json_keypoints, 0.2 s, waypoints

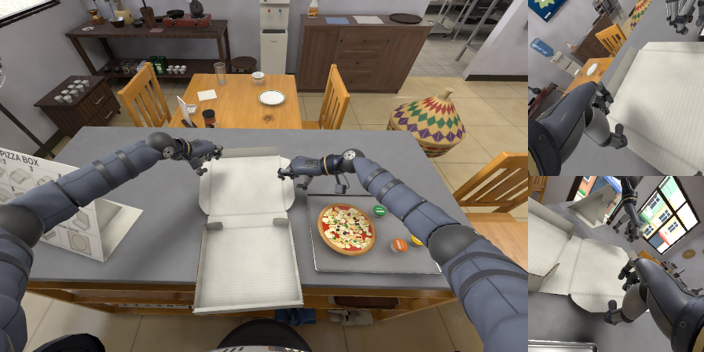R 591 -69 82, 7 38 -92, 18 90 39, 29, tips 16 16 107, 16 77 108, 6 44 74, -10 40 66, -21 39 59. L 628 204 123, 10 -6 -99, -83 54 -12, 29, tips 16 -16 107, 16 -78 108, 6 -44 74, -10 -40 66, -21 -39 60. Base. Camera 127 3 679, 64 2 -77, 4 -100 0
{"right": {"points": [583.1, -114.3, 193.1, 586.6, -90.9, 72.9, 595.5, -46.4, 91.9], "thumb": [16.1, 16.1, 107.2], "index": [16.1, 76.9, 107.9], "middle": [6.4, 43.7, 74.5], "ring": [-10.2, 40.0, 66.0], "little": [-21.5, 39.1, 59.1]}, "left": {"points": [615.6, 212.0, 242.0, 607.5, 217.8, 119.9, 648.6, 191.1, 125.9], "thumb": [15.9, -16.4, 107.1], "index": [16.1, -77.8, 107.7], "middle": [6.1, -43.8, 74.0], "ring": [-9.8, -40.1, 65.9], "little": [-21.3, -39.1, 59.8]}, "base": [0.0, 0.0, 0.000]}

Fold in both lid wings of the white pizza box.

{"right": {"points": [595.6, -120.9, 190.9, 599.8, -95.1, 71.3, 607.6, -51.0, 91.1], "thumb": [16.0, 15.8, 107.0], "index": [16.1, 77.1, 108.2], "middle": [5.6, 43.7, 74.1], "ring": [-10.1, 40.1, 66.3], "little": [-20.7, 39.0, 59.5]}, "left": {"points": [601.9, 221.9, 236.8, 593.7, 229.5, 114.8, 630.2, 196.5, 120.3], "thumb": [15.8, -16.2, 107.2], "index": [16.1, -77.9, 107.7], "middle": [6.1, -43.9, 74.4], "ring": [-9.8, -40.1, 66.2], "little": [-21.3, -39.1, 60.0]}}
